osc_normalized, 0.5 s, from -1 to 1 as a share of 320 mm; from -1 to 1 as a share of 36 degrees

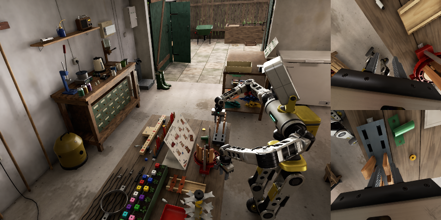R 355 -440 910, 1 0 -100, 96 -29 1, 29. L 421 169 914, -1 0 -100, 46 -89 0, 38. Base. Camera 676 1101 1966, 7 -86 -51, -100 -4 -7

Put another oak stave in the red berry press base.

[-0.001, 0.000, 0.011, 0.000, 0.000, 0.000, 1.00, 0.000, 0.000, 0.000, 0.000, 0.000, 0.000, 0.30, 0.000, 0.000, 0.000]
